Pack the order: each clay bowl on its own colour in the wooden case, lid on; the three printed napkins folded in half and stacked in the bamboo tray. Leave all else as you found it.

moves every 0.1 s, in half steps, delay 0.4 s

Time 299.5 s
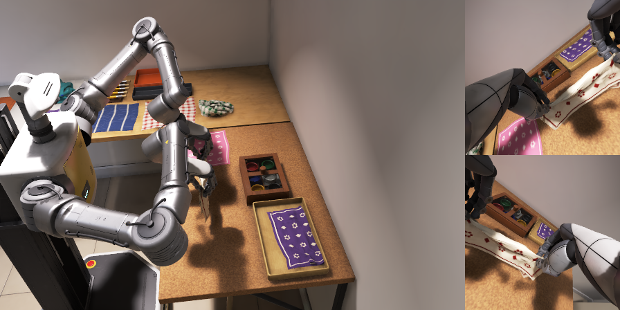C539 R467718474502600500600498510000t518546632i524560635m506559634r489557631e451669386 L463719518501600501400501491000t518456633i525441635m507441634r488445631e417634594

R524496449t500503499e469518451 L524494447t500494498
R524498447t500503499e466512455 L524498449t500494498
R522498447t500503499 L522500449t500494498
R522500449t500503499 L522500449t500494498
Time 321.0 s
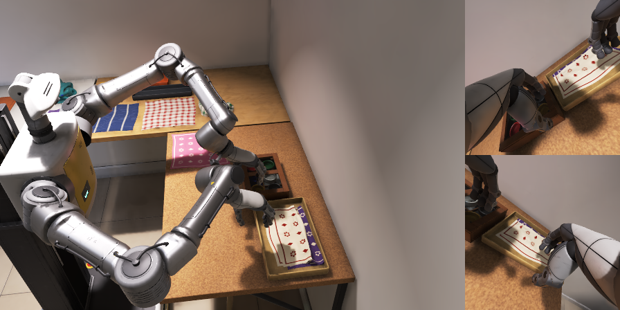C539 R505731453505600500600495509057t513514634i525587635m507587636r489588631e442680369 L503731498506600500401506491057t513486634i525412635m507412636r488412631e439648565

R447500571 L449500571501498504500
R447500571 L449500571e459492559
R449500571500498502500 L447500571e453490562
R451500572 L447500571499500504500
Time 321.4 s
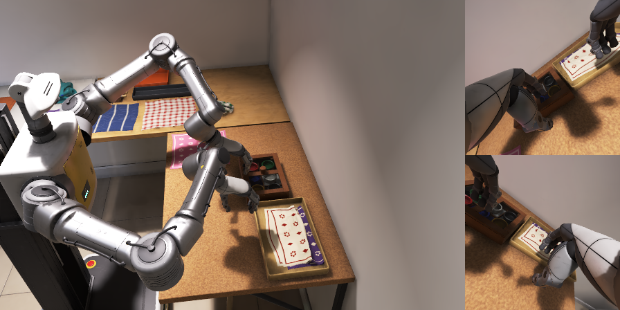C539 R494732469503600500600497509057t513514634i525588635m507587636r489588631e449681379 L491731513504600500400504491057t513486634i525412635m507412636r488412631e432644581

R453502574500500502500 L451502572
R455504574 L455504574
R461508575 L460508577
R464508578 L464510578
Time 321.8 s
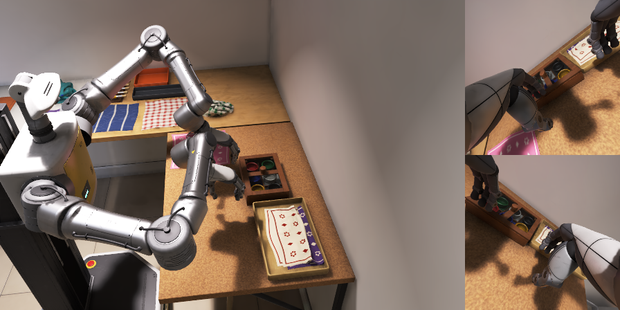C539 R483732484502600500599498510057t513514634i525588635m507587636r489588631e455681392 L480732528503600500401503490057t513486634i525412635m507412636r488412631e422642594

R466510578 L466510578e438508551
R468512578 L466510578
R470512579 L469510576
R470512579e500514585 L471512577
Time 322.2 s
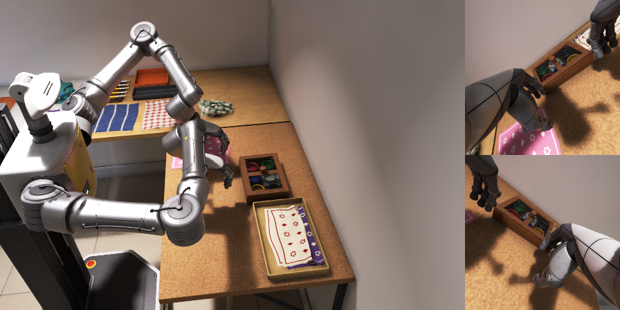C539 R474733500501600500600499509057t513514634i525588635m507587636r489588631e460682409 L471733545502600500400501490057t513486634i525412635m507412636r488412631e409643609

R470510579e496514584 L470512579
R469510576e492512582 L468512578
R469510576e486514583 L468510578
R471512577e484492583 L471510577
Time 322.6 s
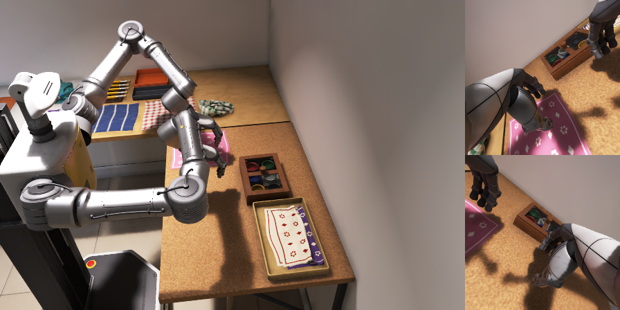C539 R467736518501600499600499510057t513514634i525588635m507587636r489588631e461683428 L464736562501600500400501490057t513486634i525412635m507412636r488412631e393646621

R470512579 L471512577
R470512579 L468512578
R471518575 L469520576
R474528569 L473530571
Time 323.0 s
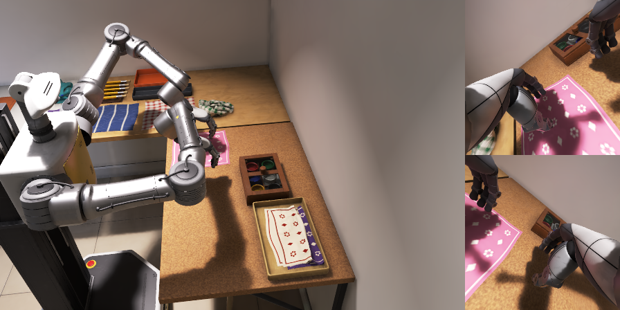C539 R461739535501600499600499510057t513514634i525588635m507587636r489588631e459686447 L457739579501600500400501490057t513486634i525412635m507412636r488412631e376650629

R478540555 L479540558
R484548540e477520543 L486546540
R493542521e483506530 L491540521
R497528506e492496515 L495528505
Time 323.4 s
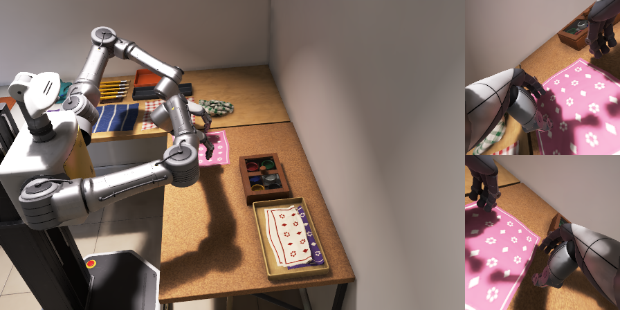C539 R455743553501600499600499510057t513514634i525588635m507587636r489588631e454685465 L451743596501600500400501490057t513486634i525412635m507412636r488412631e359655634

R498514498e497496506 L498514498
Re500502500 L499502496
hold
hold
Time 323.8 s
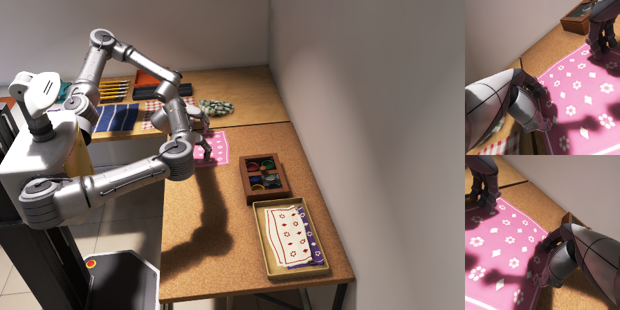C539 R452753561501600499600499510057t513514634i525588635m507587636r489588631e449687474 L448753604501600500400501490057t513486634i525412635m507412636r488412631e355657635

hold
hold
R499498496 L501498496
R499498494 L503498494
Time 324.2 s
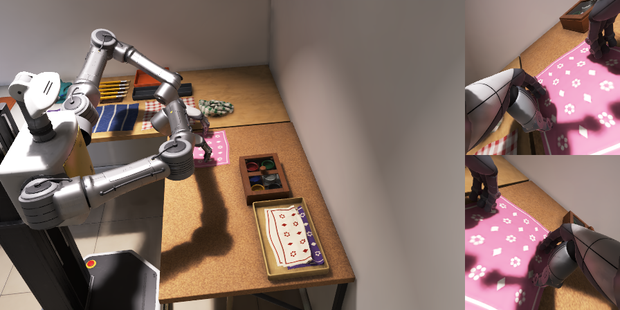C539 R452754560501600500600499510057t513514634i525588635m507587636r489588631e448687475 L448754604501600500400501490057t513486634i525412635m507412636r488412631e356658635

hold
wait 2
R500502498 L499502496
R500506498 L501506496
R500508498 L501508496
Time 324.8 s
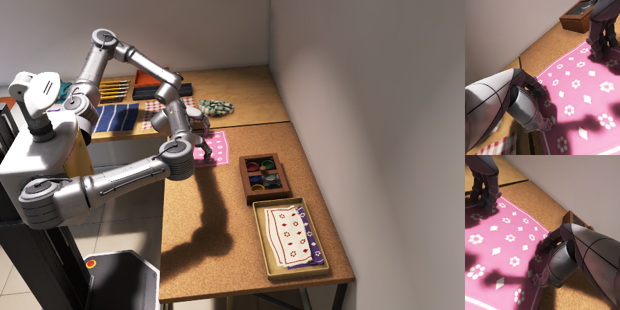C539 R452754560501600500600499510057t513514634i525588635m507587636r489588631e449687474 L449754604501600500400501490057t513486634i525412635m507412636r488412631e357657634

R500506498 L501506496502500500500
L498502498
hold
R498498498 L498498498
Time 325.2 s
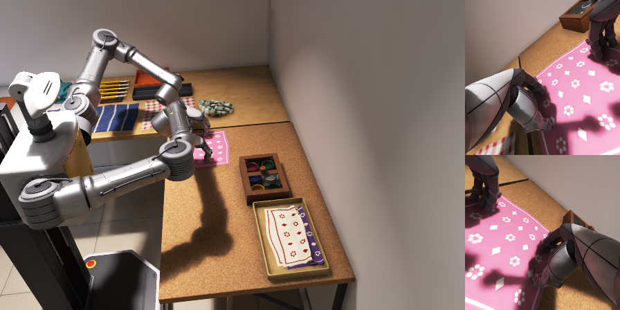C539 R453755560501600500600499510057t513514634i525588635m507587636r489588631e449687474 L449755604501600500400501490057t513486634i525412635m507412636r488412631e358658634

hold
hold
R498500498 L498500498
L498502498
R498500498 L498502498
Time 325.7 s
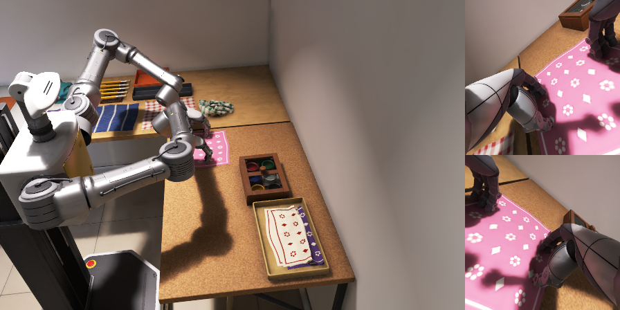C539 R453756560501600500600499510057t513514634i525588635m507587636r489588631e449688474 L449756604501600501400501490057t513486634i525412635m507412636r488412631e359658634

L498502498
R498500500
R498502500500498502500
hold
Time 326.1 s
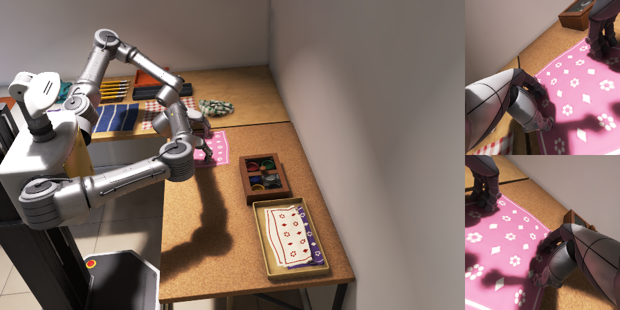C539 R453756560501600500600499510057t513514634i525588635m507587636r489588631e449688474 L449756603501600501400501490057t513486634i525412635m507412635r488412631e360658634

Rt500502500i500498500m500498500r500498500 Lt500498500i500502500m500502500r500502500
R498502498t500505500m500499500r500495500 Lt500495500m500501500r500505500
Rt501509500i500496500m500498500r500494500 Lt501490499i500504500m500502500r500506500
Rt501511499i500494500m500497500 Lt501487499i500505500m500503500
Rt500510499m500496500r500497500 Lt501488499
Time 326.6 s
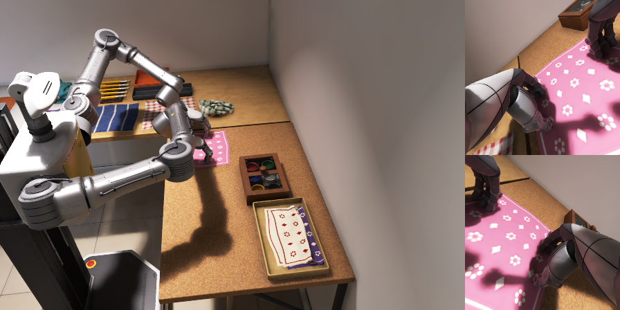C539 R453756560501600500599499510057t513514634i525588635m506587635r489588631e449688474 L449757603501600501400501490057t513486634i525412635m506412635r488412631e360658634

Rt500508499i500494499m500495499r500497500 Lt500492499i500505499m500505499r500503500
Rt500505499i500493499m500495499r500496500 L496502499t500494499i500506499m500505499r500504500
Rt499504500m500496500 Lt500495499m500505499
R496502499t499503500i499493500m500497500r500497500 Lt500495499i500504500m500503500r500503500
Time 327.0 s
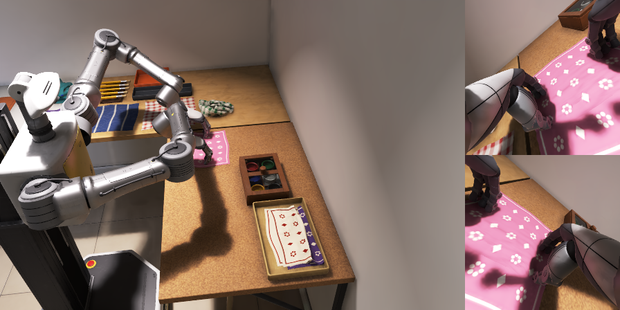C539 R453756560501600500599499511050t514520634i525586635m506587635r489583631e449688474 L449757603501600501400501490049t514480634i525415636m506413635r488417631e360658634

Rt499503500i499493500m500497500r500497500 L498502498t500494499i500504500m500503500
Rt499502500m500497500r500497500 Lt500496500r500502500
Rt499499500r500497500 L496504497t499499500m500502500r500502500
Rt499493501i501500500m500500501r500503500 Lt499499500i500504500m500502500r500503500
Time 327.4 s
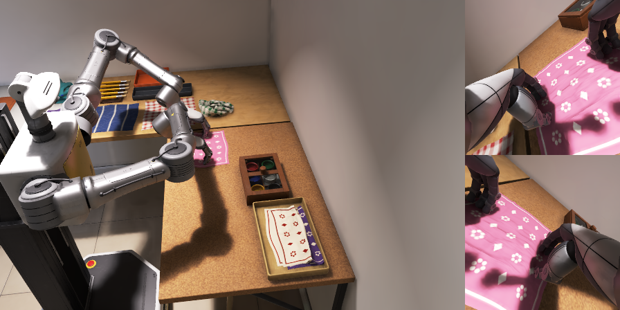C539 R453757560501600500599499510037t515529633i525582635m506581634r489579631e449688474 L449757603501600501400501490038t515474633i525420635m506419634r488421631e360658634

Ri500496500m500500501 Lt499500500
Rt499497501i500499500m500499500r500501500 Lt499498500i500505500m500502500
Rt500501500m500499500r500497500 Lt500496499i500506499m500502500r500501500
Rt500506499i500496499m500498499 Lt500496499m500502500r500501500
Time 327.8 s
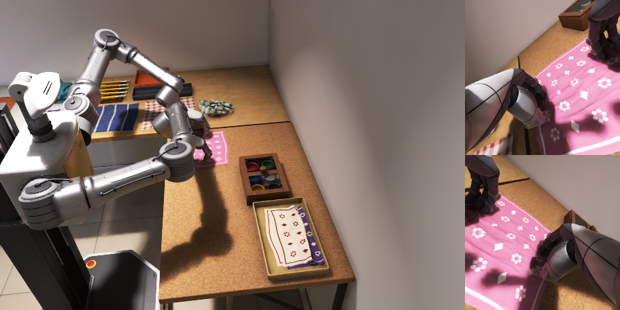C539 R453756560501600500599499510032t515531633i524581635m506578635r489575631e449688474 L450757603502600501400502490031t516469633i525421635m506422634r488424631e360658634

Rt501509498i500494499m500498499 Lt499507502i500503500m500500501r500497500
Rt500509498 Lt499507502i500499500r500499500
Rt500505499i500494499m500499500 Lt499505501i500500501r500501500
Rt499502500i500493499m500499500r500499500 Lt500499500i500503500m500501500r500504500
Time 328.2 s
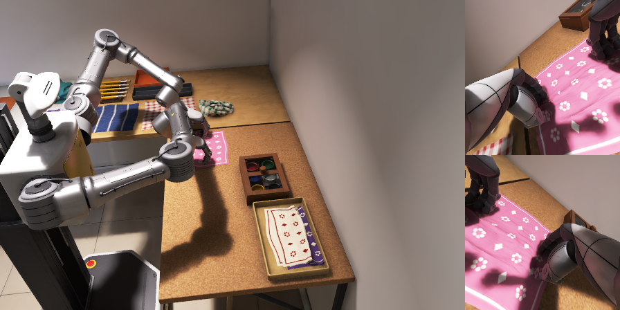C539 R453756560501600500599499510037t515526634i525582636m506578635r489576631e449688474 L450757603502600501401502490028t516467632i525422635m506424634r488426631e360658634

R498498498500500500500t499493502i500501500m500501501 L498498498500500500500t500494499i500505499m500502499
Ri500501501 Lt500493499m500503499
Rt499499500i500499500m500499500 Lt500494499i500505499
Rt500506499i500496500m500498500 Lt500497499m500502500r500501500
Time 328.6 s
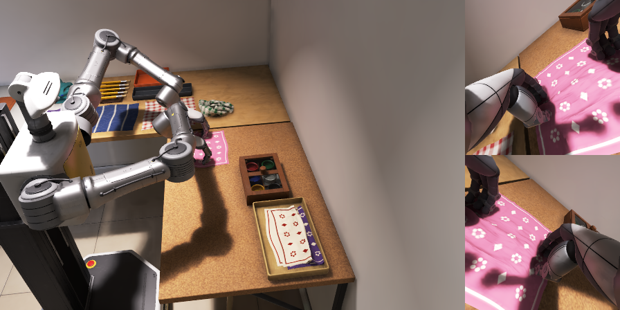C539 R453756560501600500599499510027t516535632i525581635m506576634r489575631e449688474 L450757603502600501401502490029t516468633i525422635m506424635r488426631e360658634

Rt500508498i500495499 Lt499498499i500502500m500502500r500502500
Rt500506499m500498500r500499500 Lt498510502i500498501m500499501r500499500
Rt498491502i500499501m500500501r500501500 Lr500496500
Rt498490502i500498501 Lt498509502
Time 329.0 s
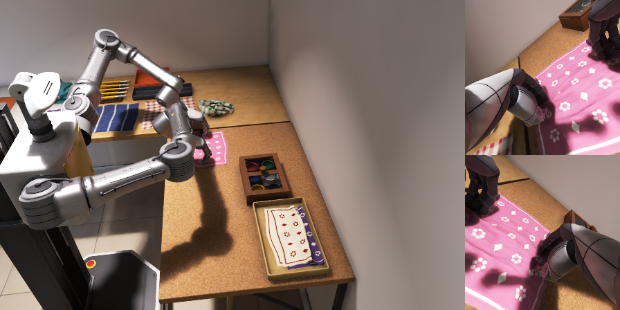C539 R453756560501600500599499510031t515531633i525580635m506576635r489574631e449688474 L450757603502600500401502490019t517463632i525428634m506427634r488429631e360658634

Lt499505501
Ri500498500 Lt499504501
Lt499504501
Rt500500501i500498500m500498500r500499500 Lt499505501
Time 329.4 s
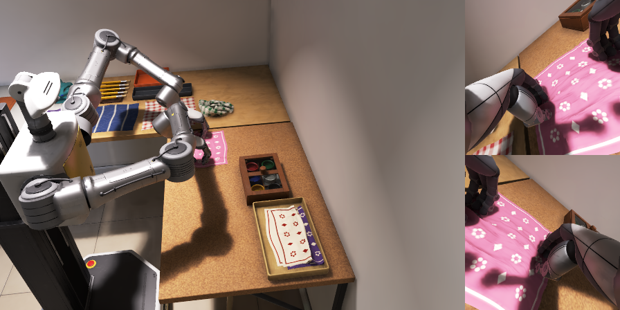C539 R453756560501600500599499510023t516536633i525575635m506574635r489573631e449688474 L450757603502600500400502490024t516468633i525428635m506427635r488428631e360658634

Rt500503500r500496500
Rt501507499i500495499m500497499r500493500
Rt501509498i500494499m500497499r500493500 Lt499505500
R500498500t501507498i500496499
R498496500t499500500i500501500m500501500r500501500 Lt499505500
R498494498t498489501i500509501m500509501r499511501 Lt499505501
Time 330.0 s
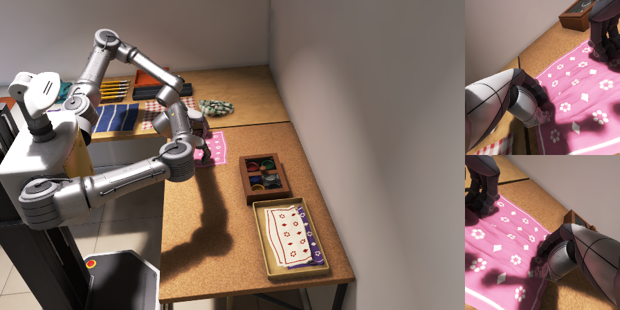C539 R453756560501600500599499510027t515529634i525573636m506572636r489573631e449688474 L450756603502600500400502490028t515471634i525427635m506427635r488426631e360658634

R496490497t497482502i500515501m500514501r500511500
R496490497t497484500i500513500m500512500r500514500
R494492497500500498500
R494496499t499496500r500506500
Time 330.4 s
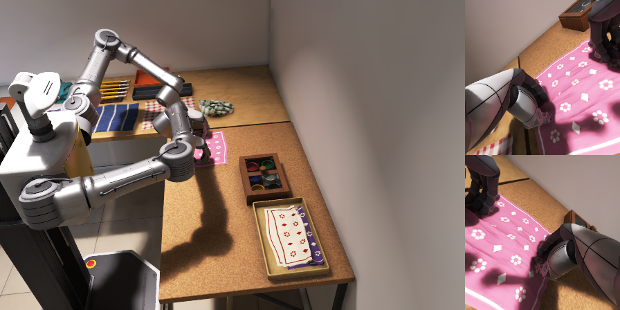C539 R453756560501600500599499510017t516536633i525568635m506570635r489567631e449688474 L450756603502600500401502490029t515472634i525427635m506427635r488426631e360658634

R492500499500500498500
R494502499e497494506
R496504497500500498500e497484508
R496504497e497486508 Lt499503501
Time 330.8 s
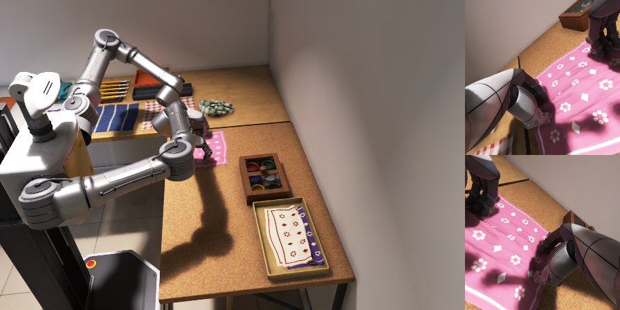C539 R453755560501600500599499510050t513518634i525584635m506584635r489583632e449687474 L450756603502600500400502490030t515473634i525427635m506427635r488426631e360658634

R498502498e497492506
Re500500502
hold
R498500498
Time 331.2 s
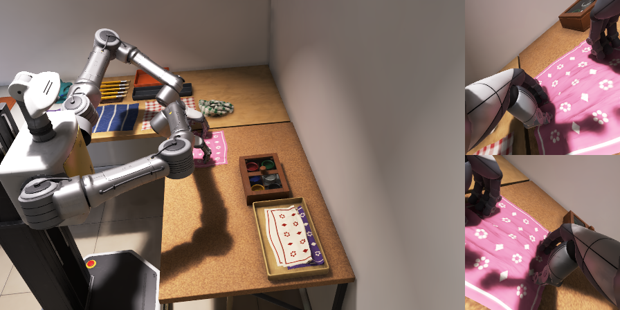C539 R452756560502600500599498510052t513517634i525584635m506585635r489585632e448685475 L450756603502600500400502490030t515473634i525427635m506427635r488426631e360658634

Lt500503500
hold
hold
hold
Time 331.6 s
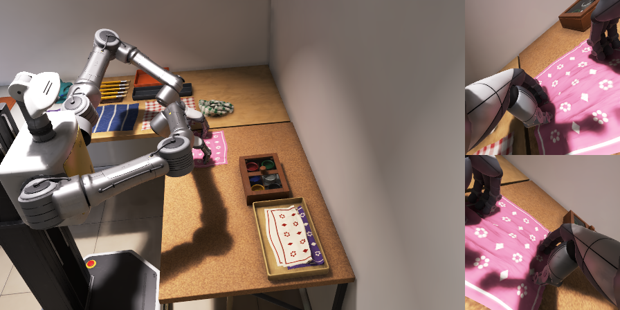C539 R452756560503600500599497510052t513517634i525584635m506585635r489585632e448684476 L450756603501600500400501490030t515473635i525427635m506427635r488426631e360658634

R498502500
hold
Rt500501499 Lt500502500
hold
Rt500502500i500499500m500499500r500499500
Rt500503500r500496500
R498502498t500508500i500497500m500498500r500495500
Rt500502500i500499500r500499500
Rt500504500i500499500r500499500
Rt501509500i500496500m500498500r500497500
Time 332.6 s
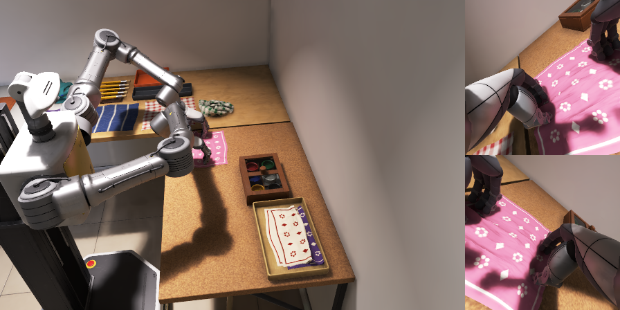C539 R452756560502600500599498510051t513517634i525584635m506584635r489584632e448685476 L450756603501600500400501490030t515473634i525427635m506427635r488426631e360658634

Rt501511499i499495500m500497500
Rt501512499i499495500r500497500
Rt501510499m500497500r500497500
Rt501510498i500497499m500497499r500496500 Lt500501501
Rt501510498i500496499m500496499r500496500
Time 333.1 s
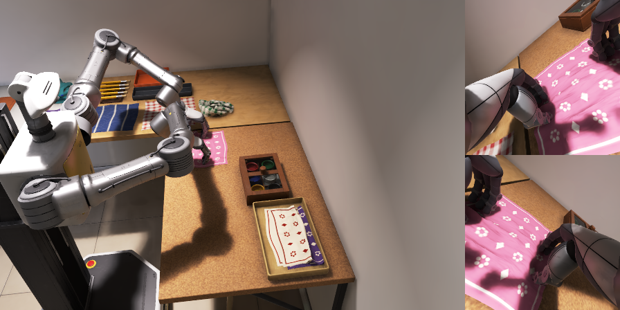C539 R452756560502600500599498510048t513518634i525581635m506582635r489580632e448685475 L450756603502600500400502490030t515473634i525427635m506427635r488426631e360658634

Rt500509499
Rt500505499m500498500r500498500
Rt500504499i500498500m500498500r500498500
Rt500504499r500498500
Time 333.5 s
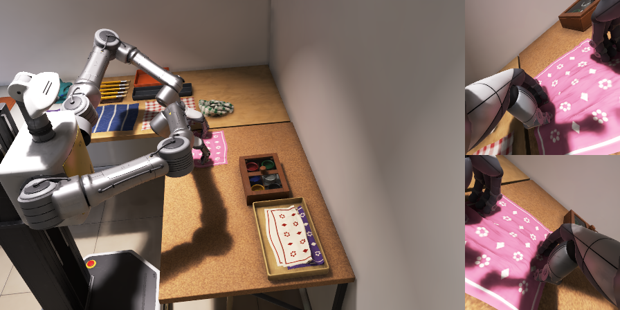C539 R451756560502600500599498510036t514525634i524576635m506578635r489576632e448685476 L450756603502600500400502490030t515473634i525427635m506427635r488426631e360658634

Rt500504500i500498500m500498500
R500502500t500504500r500499500
Rt500504500i500498500m500498500r500498500
R500502498t500504499
Rt500505499i500498500m500498500r500498500 Lt500502500
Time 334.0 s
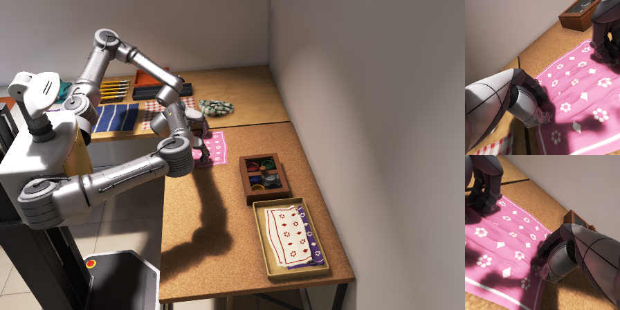C539 R452757560502600500599498510025t516532632i524571634m506574634r489571632e448685476 L450756603501600500400501490029t515472635i525427635m506427635r488426631e360658634

Rt500506499
R500500498t500505499r500499500
Rt500504499r500498500
Rt499500500
Rt499499501i501501501m500500501 Lt500501500
Rt499498501i501502501
hold
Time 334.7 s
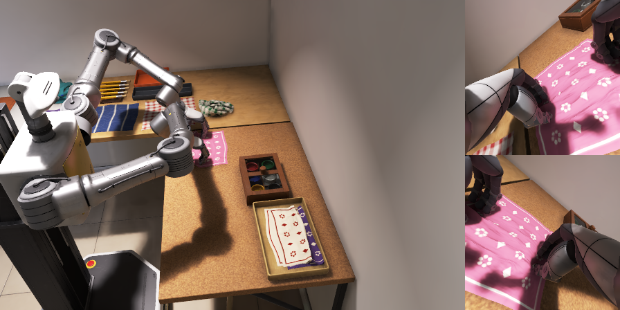C539 R452757560502600500599498510019t516535633i524568634m506571634r489569632e448685476 L450756603501600500400501490029t515473634i525427635m506427635r488426631e360658634

Rm500499500r500498500
Rt499497501
R498502500500500498500
R498502500501500496500
R500502498t499496501i500501500m500501500r500502500
R504502499r500505500
R506502499t499493501i500505500m500505500r500510500
R506502499t499497500i500501500m500501500r500506500 Lt500501500
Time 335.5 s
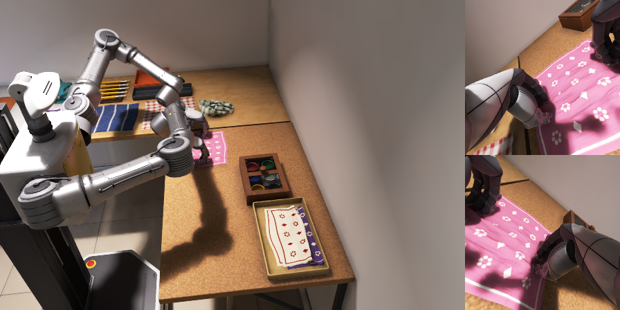C539 R452756560503600500599497510020t516534633i525570635m506570635r489565632e448684476 L450756603501600500400501490030t515473634i525427635m506427635r488426631e360658634

R506502499t499494500i500504500m500504500r500506500
R507502497t498491500i500506500m500506500r500506500
R505502497t498489500i500507500m500507500r500507500
R503502496500500502500t498490500
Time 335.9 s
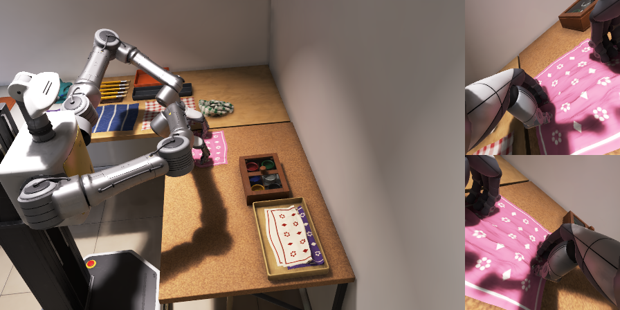C539 R453756560504600500599496510025t515531634i525572635m506572635r489570632e448684476 L450756603501600500400501490029t515473634i525427635m506427635r488426631e360658634

R500502498499500504500t498490501
hold
R496500497500500502500 Lt500500501
Rt499496501m500499500r500498500
